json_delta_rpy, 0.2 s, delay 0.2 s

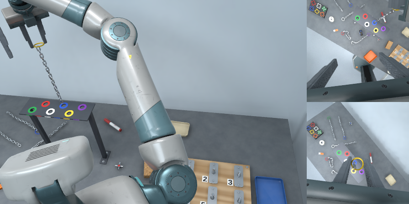R 751 -84 667, 34 2 -94, 5 -100 0, 38. L 594 77 743, 0 0 -100, 0 -100 0, 128. Base. Camera -248 -68 1199, 65 -29 -70, -48 -87 -8

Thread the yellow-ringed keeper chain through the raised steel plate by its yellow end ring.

{"right": {"position": {"x": 0.3, "y": 0.4, "z": -5.6}, "grip": 0.00}}
